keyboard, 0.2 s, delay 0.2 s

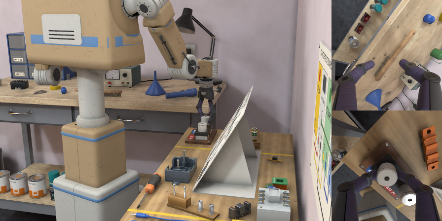R 170 503 1742, 0 100 0, 53 0 -85, 35, tips 0 -25 145, 0 26 146. L -398 358 2004, -2 82 57, -47 -51 72, 49, tips 0 33 146, 0 -32 147. Base. Camera 578, 0 26 97, 100 2 0

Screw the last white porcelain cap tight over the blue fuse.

R> w1 q25 z7
